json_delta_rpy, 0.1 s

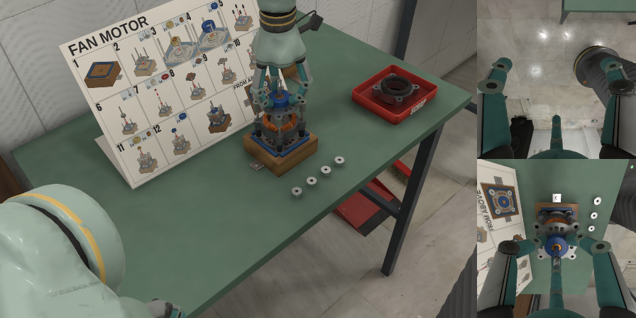R 575 -272 148, 0 -1 -100, -50 87 -1, 34, tips 0 -25 146, 22 12 147, -21 12 146. L 539 290 231, 0 0 -100, 0 -100 0, 142, tips 0 82 147, 71 -41 147, -71 -41 147. Base. Camera 377 362 676, 29 -63 -72, -93 -35 -7

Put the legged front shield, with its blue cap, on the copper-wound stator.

{"right": {"position": {"x": 0.0, "y": -0.1, "z": -2.4}, "grip": 0.13}}
